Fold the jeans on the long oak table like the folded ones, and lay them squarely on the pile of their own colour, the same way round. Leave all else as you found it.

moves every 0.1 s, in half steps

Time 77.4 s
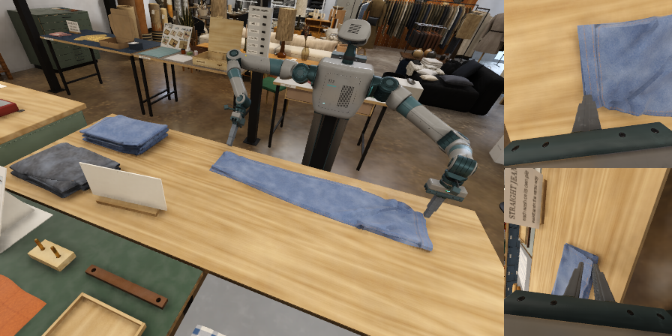C538 R483685543474572435518569570022e485599661 L708689427499600497407500537000e757636498

hold
R504494504502500500500 L502496502
hold
hold
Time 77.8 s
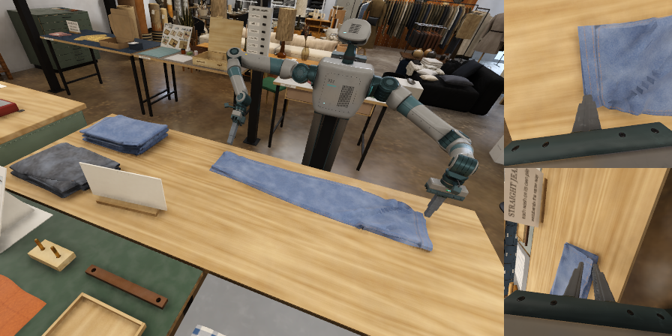C538 R484684543475573436517568571022e485598661 L708689427499600497407500537000e757634498

hold
R500496498504494502540 L500496500500500500540
R499492494510490505540 L498492498500498500540
R499488488517482508539 L494488495500498500540
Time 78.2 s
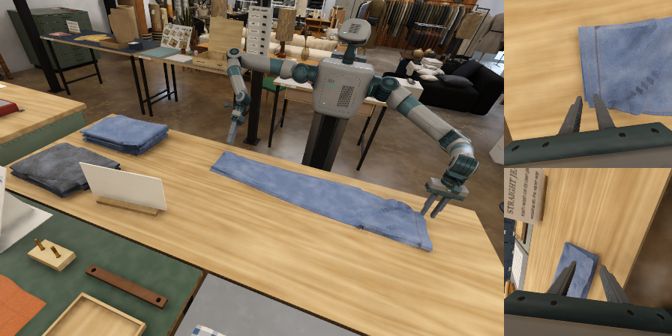C538 R483683543476574438513566574064e485598661 L708688427499600497407500536040e757634498

R500486482523476512500 L493486493500500500538
R500484478527470515500 L491484491
R500482476529466515500 L491482489e485486485
R501482474531464515500 L491480489e487480485
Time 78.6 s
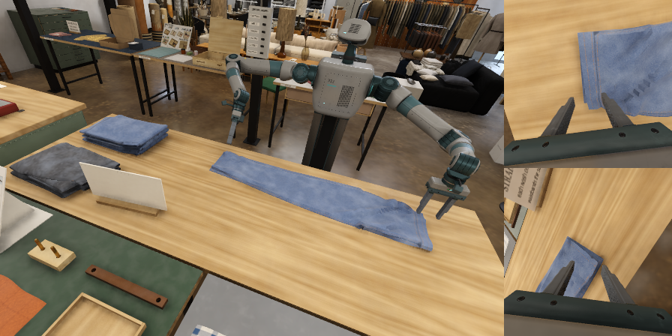C538 R483681539479582446495554584066e483606658 L706686425499600497407500537066e755633496

R503482474531462515500 L491480489e487478485
R503484472531460513500 L491480489e485482485
R503484472529460513500 L489482489502500500500
R503486472529460511500 L489482487
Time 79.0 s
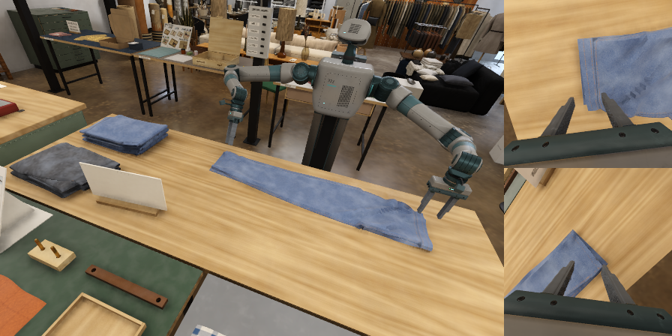C538 R483679535483588456475540588066e482619649 L704683423499600497407500537066e753630494

R501490474527460511500 L489484487
R501494474527462511500 L489486489
R499496474525462509500 L489486489e480484482
R501500474523462506500 L487486489e481482484
